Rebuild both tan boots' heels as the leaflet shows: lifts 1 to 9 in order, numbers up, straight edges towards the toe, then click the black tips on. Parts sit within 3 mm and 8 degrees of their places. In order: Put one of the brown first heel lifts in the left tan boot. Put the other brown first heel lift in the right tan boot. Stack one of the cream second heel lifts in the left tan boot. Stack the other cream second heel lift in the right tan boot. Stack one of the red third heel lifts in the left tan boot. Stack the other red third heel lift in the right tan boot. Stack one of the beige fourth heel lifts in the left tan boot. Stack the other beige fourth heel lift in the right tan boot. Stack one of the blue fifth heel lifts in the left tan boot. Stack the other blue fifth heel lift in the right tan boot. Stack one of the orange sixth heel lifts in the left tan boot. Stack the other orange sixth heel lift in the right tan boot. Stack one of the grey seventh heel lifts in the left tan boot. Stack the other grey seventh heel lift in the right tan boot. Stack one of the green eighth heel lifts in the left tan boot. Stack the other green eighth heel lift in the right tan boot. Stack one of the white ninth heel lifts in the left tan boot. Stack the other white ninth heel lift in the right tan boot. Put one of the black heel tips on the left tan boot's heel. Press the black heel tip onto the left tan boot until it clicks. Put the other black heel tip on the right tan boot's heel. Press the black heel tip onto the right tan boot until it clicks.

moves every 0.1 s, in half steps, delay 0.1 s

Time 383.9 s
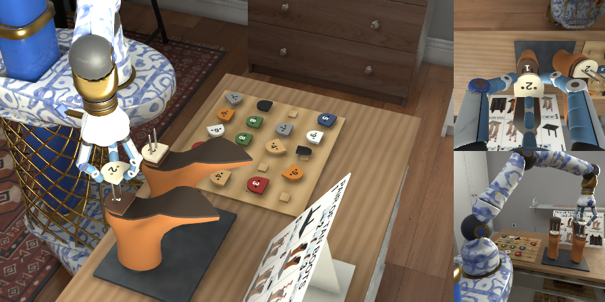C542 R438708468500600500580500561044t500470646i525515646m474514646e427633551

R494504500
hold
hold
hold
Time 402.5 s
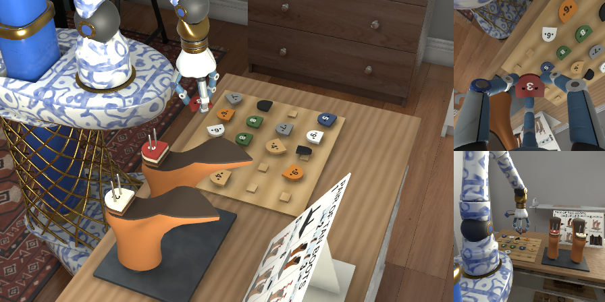C542 R476722547501600500599499488042t500472646i526514646m475515646e416615593

R494400420499462502500
R490412407500462500500
R482426394500460500500
R475444385497460501500
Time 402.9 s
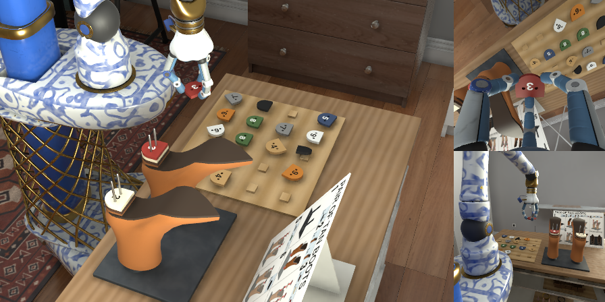C542 R475705531501600501599499512042t500472646i526514646m475515646e416615592

R466462380497460501500
R455476380497460501500
R446490382498462499500
R439500383498466499500
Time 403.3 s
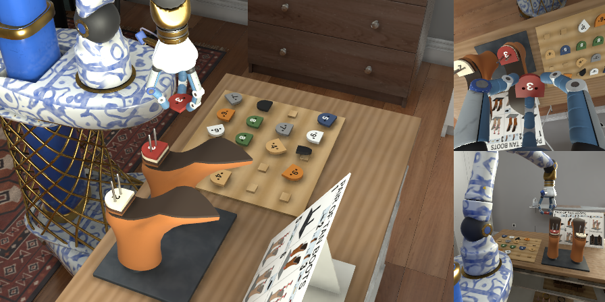C542 R467697506500600500591500541042t500472646i526514646m475515646e424618582

R432512387497472501500
R425522393497476501500
R420530402498484499500
R419536410498490499500
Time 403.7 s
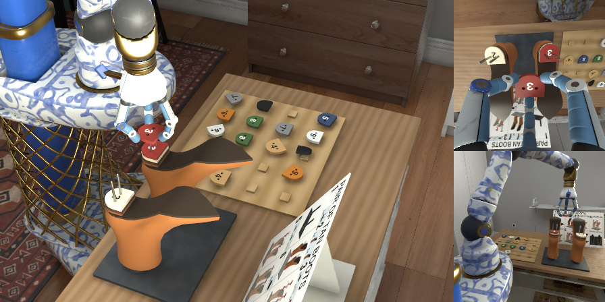C542 R451700481500600501581499559042t500472646i526514646m475515646e428626562

R430538429
R446536449
R464528468
R477520481
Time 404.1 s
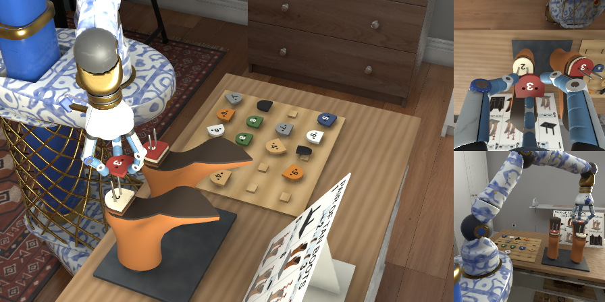C542 R439707469500600501580499560042t500472646i526514646m475515646e427632552

R486512491
R491508497
hold
hold
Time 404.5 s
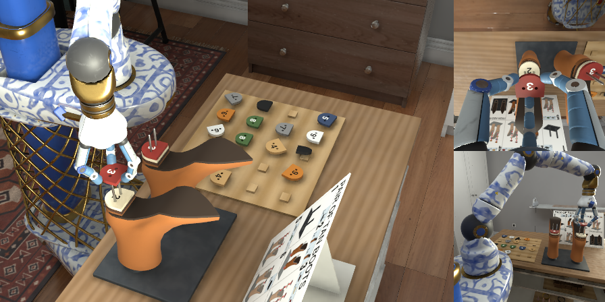C542 R438709467500600500580500560042t500472646i526514646m475515646e426632551

hold
R497504501
R498506499502502501500
R498508499
R496510501
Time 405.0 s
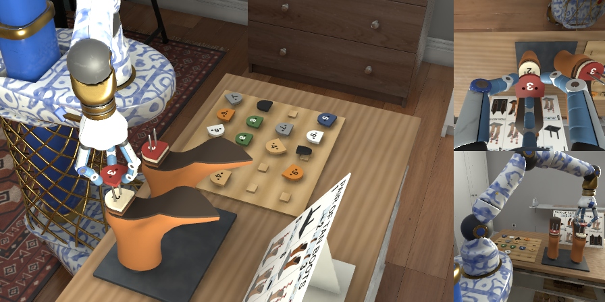C542 R438709467500600501580500560042t500472646i526514646m475515646e427633550

R495510502
R497508501
R497506501i481491492
hold
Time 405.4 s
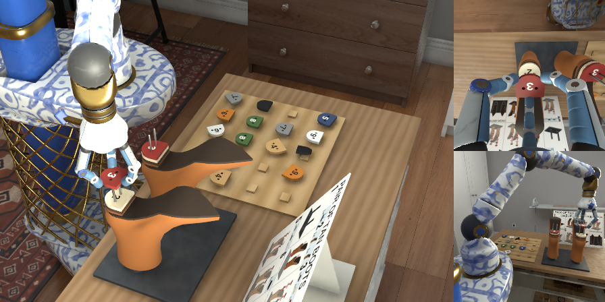C542 R438711467500600501580499560042t500472646i526515646m474515646e427633550

hold
hold
R497524501
R497546501
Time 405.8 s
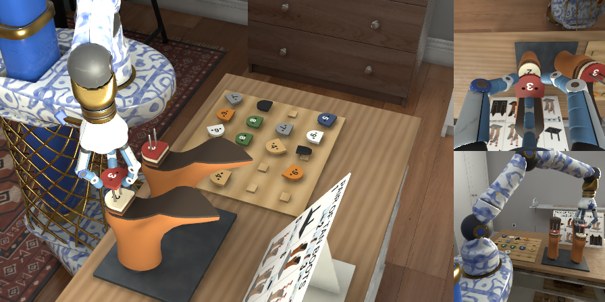C542 R438713467500600501580500560042t500472646i525515646m474515646e427633549

R497554501
R497550501e531528479
R497538501
R497520501
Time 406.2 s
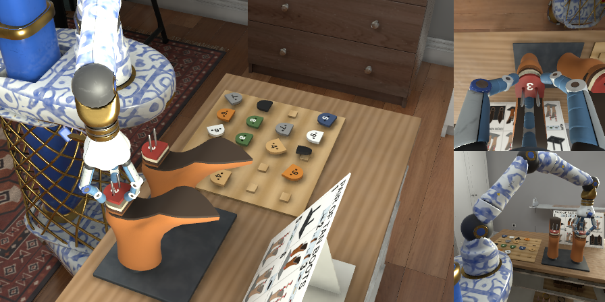C542 R438722467500600501580499560042t500472646i525515646m474515646e428635548

R497508501
R497504501
Ri482490492m519490492
hold
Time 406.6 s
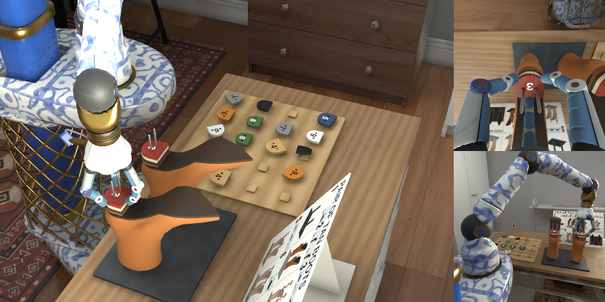C542 R438723467500600501580500560042t500472646i525515646m474515646e429636547

Rt500510497i487492495m514492495
R497500501t500504499i495497499m505497499
Rt500499500i500501500m499500500
Rt500499500i501501500
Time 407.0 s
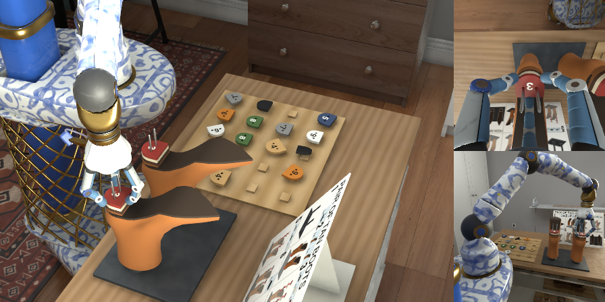C542 R438723467500600501580500560044t500471646i526515646m474515647e429636547

Rt500498500i501501500m499501500
Rt500498500i502501500m498501500
R496498501t500497500i503502500m497502500
R495478502i502501500
R497454503t500497500
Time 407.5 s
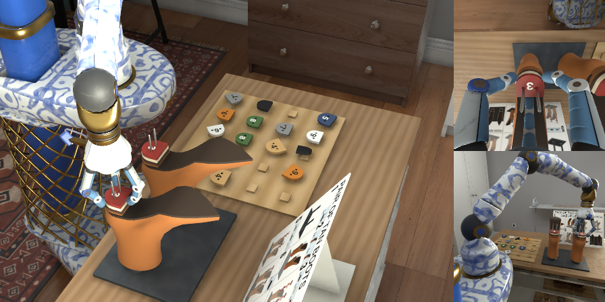C542 R438723467500600501580500560050t500468646i529517646m471517647e429636547

R500432506i501501500
R506420513
R525422538t500499500
R546430567
